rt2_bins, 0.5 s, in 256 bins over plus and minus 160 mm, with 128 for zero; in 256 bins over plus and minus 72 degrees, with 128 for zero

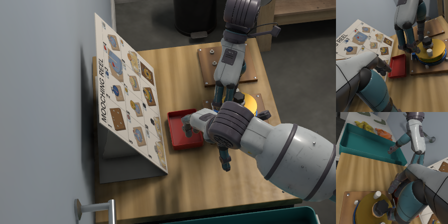R 623 380 116, 0 0 -100, 18 98 0, 38, tips 16 33 152, 34 91 155, 9 91 154. L 634 565 121, 0 0 -100, -78 63 0, 119, tips 21 14 152, 30 -129 154, 5 -130 154. Camera 398 1415 1311, 24 -60 -76, -95 -30 -6

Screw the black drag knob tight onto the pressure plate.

0 114 118 128 128 128 134 150 131 126 128 128 128 128 128 128 128 126 129 128 128 128 128 0 128 128 128 128 128 128 128 128 128
